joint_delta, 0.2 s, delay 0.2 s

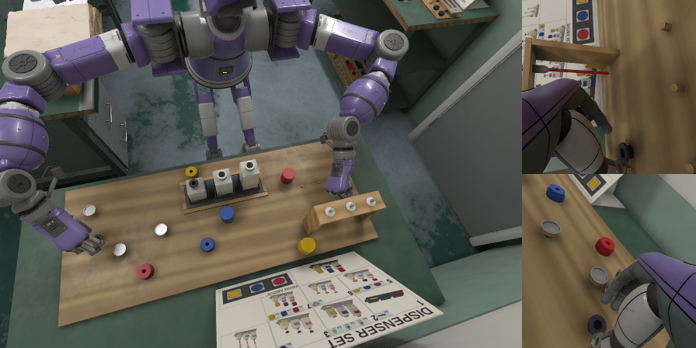R joints 126 79 -99 76 116 -55 -41, 537 -471 52, 0 1 -100, 87 50 0, 38, tips 15 21 125, 24 73 126, 7 73 126, -10 41 66. L joints 124 64 -105 115 32 -46 14, 602 259 50, 53 45 -72, -64 77 0, 23, tips 15 -20 124, 15 -72 126, 6 -44 74, -10 -40 66. Torso joints 344. Base. Camera 769 -112 766, -39 17 -90, 26 96 7

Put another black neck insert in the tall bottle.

R500500500502496502502499t500500500i500499500m500500500r500500499 L495499499490497510498500t500499500i500500500m501500500r500500500
